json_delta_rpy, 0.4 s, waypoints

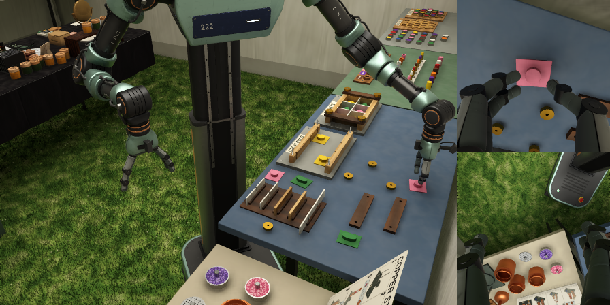R 269 -309 192, 0 0 -100, -38 92 0, 126, tips 0 -75 146, 12 74 147, -12 74 147. L 373 562 50, -3 2 -100, 82 -57 -4, 35, tips 0 27 146, 12 -26 146, -12 -25 146. Base. Camera 1248 -338 881, -81 22 -55, 29 96 -4

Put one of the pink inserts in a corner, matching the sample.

{"right": {"position": {"x": 0.7, "y": 0.2, "z": -0.1}, "rotation": {"roll": 0.0, "pitch": -0.1, "yaw": 0.0}, "index": {"index_x": 0.0, "index_y": -0.1, "index_z": 0.0}, "middle": {"middle_x": 0.0, "middle_y": -0.1, "middle_z": 0.0}}, "left": {"position": {"x": -0.2, "y": 0.3, "z": -23.3}, "rotation": {"roll": 0.0, "pitch": 0.0, "yaw": -0.1}, "thumb": {"thumb_x": 0.0, "thumb_y": -2.0, "thumb_z": 0.0}, "index": {"index_x": 0.0, "index_y": 1.9, "index_z": 0.0}, "middle": {"middle_x": 0.0, "middle_y": 1.3, "middle_z": 0.0}}}
